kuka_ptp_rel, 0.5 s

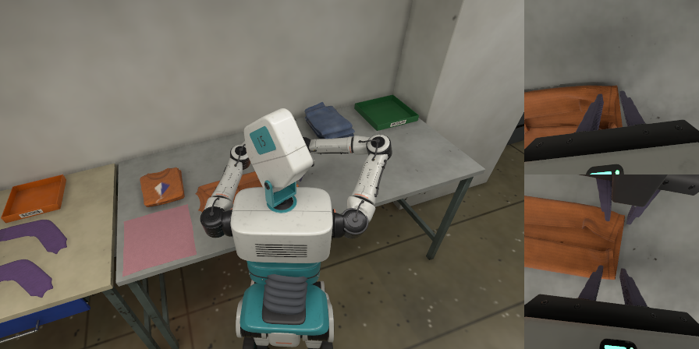R joints 116 25 -110 106 -81 65 56, 473 -42 845, 24 15 -96, 38 -92 -5, 40. L joints 100 -8 -101 37 100 -92 -114, 596 10 842, 6 8 -99, 38 -92 -6, 40. Torso joints 213. Base. Camera -682 -54 1936, 73 11 -67, 8 -99 -8

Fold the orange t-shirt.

R: PTP_REL {A1 -2.09, A2 -0.31, A3 -1.53, A4 0.76, A5 -3.03, A6 -2.07, A7 1.66}
R: GRIP(40.9)
L: PTP_REL {A1 -2.12, A2 0.69, A3 -0.26, A4 1.66, A5 -1.35, A6 1.96, A7 1.09}
